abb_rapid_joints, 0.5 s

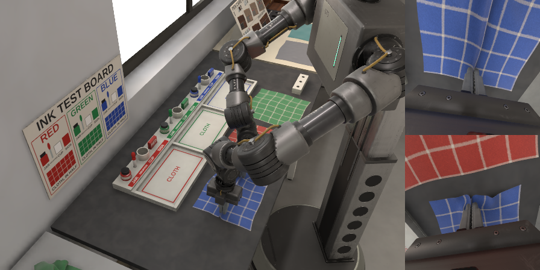R joints 61 -8 -112 76 -66 -24 113, 366 39 14, 0 0 -100, -88 47 0, 2. L joints 67 24 -114 86 -55 -19 32, 456 205 13, 0 0 -100, -88 47 0, 2. Torso joints 876. Base. Camera 579 1045 1075, -5 -76 -65, -100 6 0
T_ROB_R: MoveAbsJ [60.9,-8.4,-112.2,76.1,-65.8,-23.9,113.3], vmax, fine, tool0;
T_ROB_R: g_MoveTo 2.0;
T_ROB_L: MoveAbsJ [67.0,24.2,-113.8,85.9,-55.1,-18.7,32.1], vmax, fine, tool0;
T_ROB_L: g_MoveTo 1.9;
Set_torso [876.3];
Set_base [0.0,0.0,0.0];

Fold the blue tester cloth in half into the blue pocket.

T_ROB_R: MoveAbsJ [63.2,-7.8,-109.8,80.6,-69.8,-23.7,117.2], vmax, fine, tool0;
T_ROB_R: g_MoveTo 1.3;
T_ROB_L: MoveAbsJ [69.6,25.4,-112.5,90.0,-58.7,-18.2,35.0], vmax, fine, tool0;
T_ROB_L: g_MoveTo 0.9;
